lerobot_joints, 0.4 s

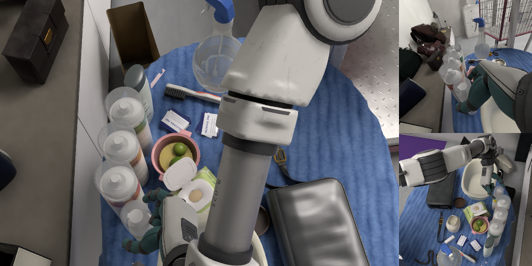R joints 62 92 49 47 -89 100 -152, 640 -704 172, -24 -63 -74, -88 47 -11, 42, tips 15 8 124, 14 86 126, 6 44 74, -10 40 66. Camera 799 -630 880, -38 5 -92, 14 99 0
{"j1.pos": 61.6, "j2.pos": 91.5, "j3.pos": 48.6, "j4.pos": 47.2, "j5.pos": -89.1, "j6.pos": 100.2, "j7.pos": -151.8, "grip.pos": 43, "thumb_x.pos": 14.8, "thumb_y.pos": 8.2, "thumb_z.pos": 124.4, "index_x.pos": 14.5, "index_y.pos": 86.1, "index_z.pos": 125.8, "middle_x.pos": 6.3, "middle_y.pos": 43.6, "middle_z.pos": 73.8, "ring_x.pos": -9.9, "ring_y.pos": 40.1, "ring_z.pos": 65.9}

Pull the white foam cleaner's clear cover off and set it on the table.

{"j1.pos": 62.0, "j2.pos": 91.3, "j3.pos": 48.5, "j4.pos": 47.8, "j5.pos": -89.1, "j6.pos": 100.0, "j7.pos": -151.6, "grip.pos": 35, "thumb_x.pos": 14.8, "thumb_y.pos": 13.4, "thumb_z.pos": 124.4, "index_x.pos": 14.5, "index_y.pos": 82.4, "index_z.pos": 125.8, "middle_x.pos": 6.3, "middle_y.pos": 43.7, "middle_z.pos": 73.7, "ring_x.pos": -10.0, "ring_y.pos": 40.1, "ring_z.pos": 66.0}
